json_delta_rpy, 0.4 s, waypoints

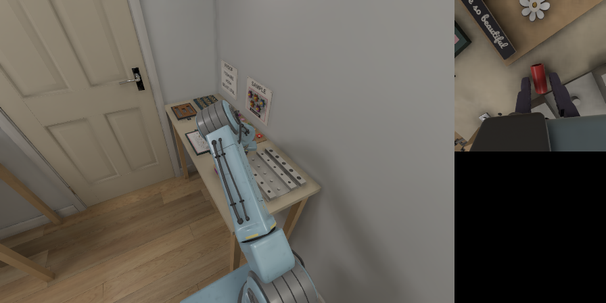R 648 -242 -5, 34 -13 -93, -36 -93 0, 29. Camera 15 147 664, 67 -34 -66, -45 -89 0

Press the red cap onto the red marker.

{"arm": {"position": {"x": -1.7, "y": -3.4, "z": -0.4}}}
